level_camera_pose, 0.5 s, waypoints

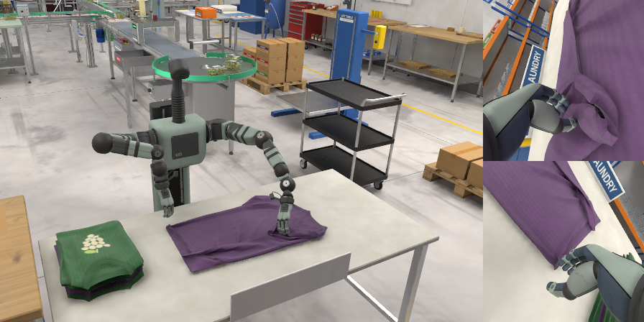R -310 1049 1665, -16 95 26, 49 31 -82, 34, tips 13 16 104, 17 62 105, 3 63 105, -10 63 103. L 215 1095 1595, 19 97 -14, 37 6 93, 22, tips 13 -22 105, 18 -58 105, 4 -56 105, -11 -57 102. Base. Camera 1925, 1 43 90, 100 -2 0
R422762666484595526549531418034t500500500i500500500m500500500r500500500 L554774649519597486537506593022t500500500i500500500m500500500r500500500 B500500500

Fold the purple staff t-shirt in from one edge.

R423762666485596525549529418034i500501500 L554774650520597486536506593005t500491500i500508500m500509500r500509500 B501500500
